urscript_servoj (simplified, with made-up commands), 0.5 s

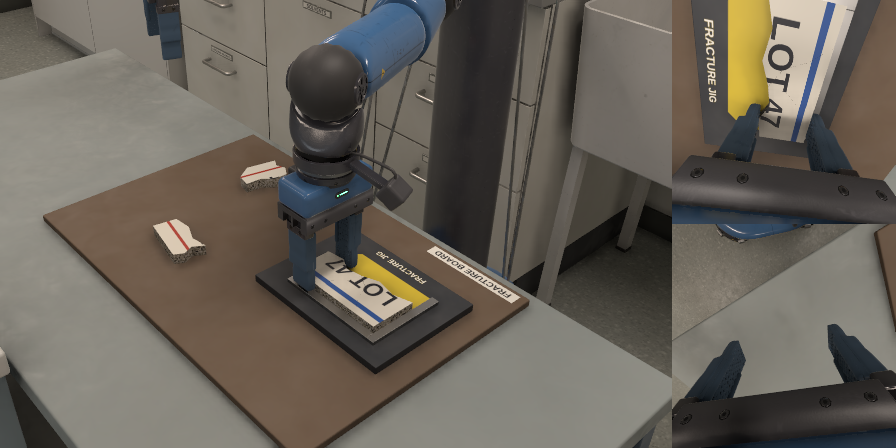R joints -31 16 96 0 -112 31, 461 12 122, 0 0 -100, 0 100 0, 94. L joints 45 16 81 0 -97 -116, 405 538 39, 0 0 -100, 95 32 0, 53. Torso joints 794. Base. Camera 682 1209 595, -33 -76 -57, -92 39 1
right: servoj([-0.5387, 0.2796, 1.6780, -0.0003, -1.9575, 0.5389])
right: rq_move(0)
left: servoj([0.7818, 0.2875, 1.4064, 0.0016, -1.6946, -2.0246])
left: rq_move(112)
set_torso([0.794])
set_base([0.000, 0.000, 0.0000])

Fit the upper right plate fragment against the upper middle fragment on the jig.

right: servoj([-0.5393, 0.2803, 1.6767, -0.0005, -1.9574, 0.5394])
left: servoj([0.7842, 0.2961, 1.3927, 0.0022, -1.6931, -2.0238])
left: rq_move(20)
set_base([0.000, 0.000, 0.0001])
